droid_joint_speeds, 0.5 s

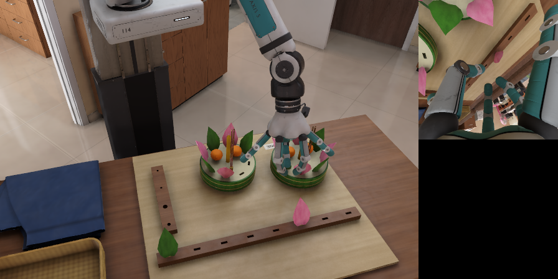R joints -19 53 85 -29 25 71, 725 172 169, 37 -9 -93, 81 -46 37, 31, tips 0 -23 147, 113 -37 129, 14 19 147, -14 19 146, -112 -36 130. Torso joints 871. Base. Camera 1191 -288 818, -67 34 -67, 46 89 -1

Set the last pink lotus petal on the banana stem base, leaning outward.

[0.07, 0.30, -0.31, 0.16, -0.18, -0.76, 0.80, 0.000, 0.000, 0.000, 0.000, 0.000, 0.000, 0.000, 0.000, 0.000, 0.000, 0.000, 0.000, 0.003, 0.001, 0.001, 0.000, 0.000, 0.000, 0.000]
